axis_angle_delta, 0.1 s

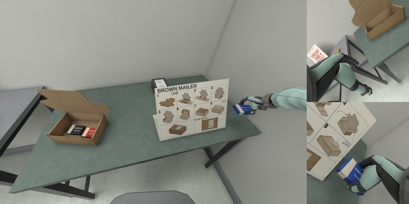R 499 -516 151, 0 0 -100, 100 -2 0, 52, tips 14 10 104, 18 75 107, 4 73 105. L 123 569 161, 0 0 -100, -94 -35 0, 70, tips 12 2 105, 18 -80 105, 4 -81 105. Base. Head -2 39. Camera 128 -4 597, 71 -3 -70, -4 -100 0

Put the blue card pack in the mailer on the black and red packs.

right position: -0.2 0.6 0.4; gripper: 3.7; thumb: -0.1 1.6 -0.2; index: 0.0 -0.2 0.0; middle: 0.1 -1.4 -0.2
left position: 0.0 0.0 0.0; rotation: -0.99 0.11 -0.10 0.1; gripper: 7.1; thumb: 0.0 0.0 0.0; index: 0.0 0.0 0.0; middle: 0.0 0.0 0.0
base: 0.0 0.0 0.0
